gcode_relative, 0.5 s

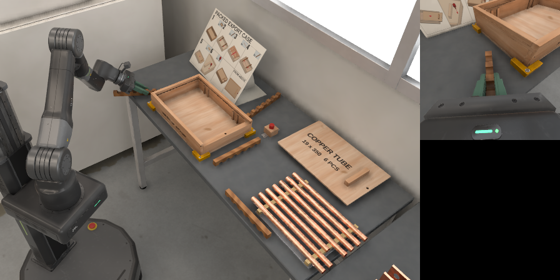R 13 639 20, 69 44 -58, 54 -84 0, 18. Base. Camera 960 -596 1225, -31 64 -70, 89 46 3

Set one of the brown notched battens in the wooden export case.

G91 G1 X7.1 Y1.5 Z45.7 A0.3 B0.1 C1.0 S0.1
